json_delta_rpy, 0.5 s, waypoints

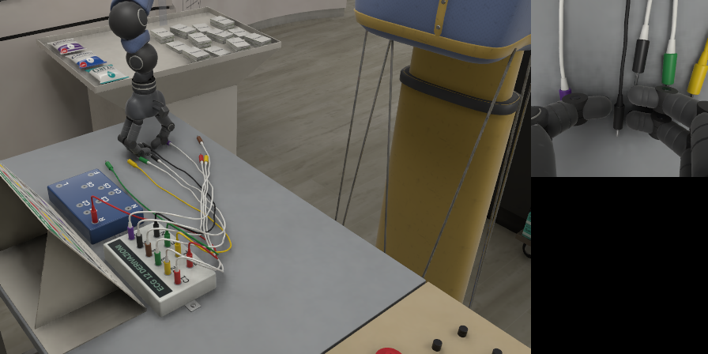R 511 -554 2, 0 0 -100, 100 -6 0, 15, tips 0 -20 158, 15 18 159, -15 18 160. Base. Camera 1382 607 836, -64 -55 -54, -67 75 3

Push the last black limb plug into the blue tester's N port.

{"arm": {"position": {"x": 0.2, "y": -0.3, "z": -2.6}, "rotation": {"roll": 0.0, "pitch": 0.1, "yaw": 0.0}, "grip": 0.01, "thumb": {"thumb_x": 0.0, "thumb_y": 6.8, "thumb_z": 0.3}, "index": {"index_x": 0.0, "index_y": -8.1, "index_z": 0.4}, "middle": {"middle_x": 0.0, "middle_y": -8.2, "middle_z": 0.3}}}
